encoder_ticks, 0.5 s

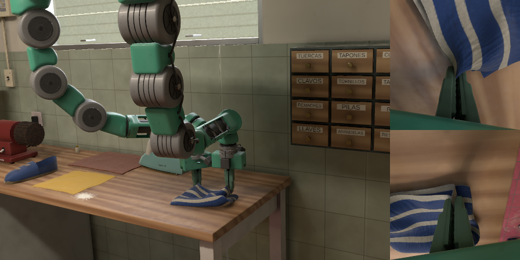R joints -13 5 6 81 144 111 140, 448 -136 28, 1 0 -100, 28 -96 0, 3. L joints -27 4 27 52 150 99 58, 442 7 6, 1 -1 -100, -87 49 -1, 3. Torso joints 509. Base. Camera -844 -1056 579, 76 62 -20, 63 -78 -5
1905,2101,2117,2966,3685,3310,3644,3,1738,2095,2351,2642,3751,3178,2703,3,509,0,0,2048

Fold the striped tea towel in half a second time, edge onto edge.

1922,2031,2143,3065,3697,3300,3637,0,1704,1946,2439,2799,3673,3245,2707,5,509,0,0,2048
